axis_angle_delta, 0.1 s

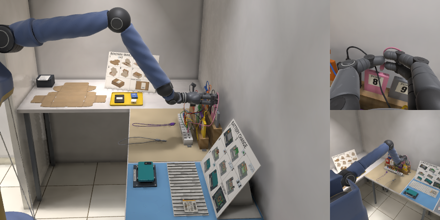R 301 -1307 268, 32 -95 -6, -94 -32 12, 0, tips 0 -12 159, 15 6 159, -15 10 161. Base. Camera -1539 -1182 1012, 91 8 -42, 10 -99 3

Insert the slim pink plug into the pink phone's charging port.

position: 0.3 0.1 0.0; rotation: -0.30 0.51 -0.80 1.3; gripper: 0.0; thumb: 0.0 0.3 -0.2; index: 0.0 -0.1 0.0; middle: 0.0 -0.4 -0.2
base: 0.0 0.0 0.0
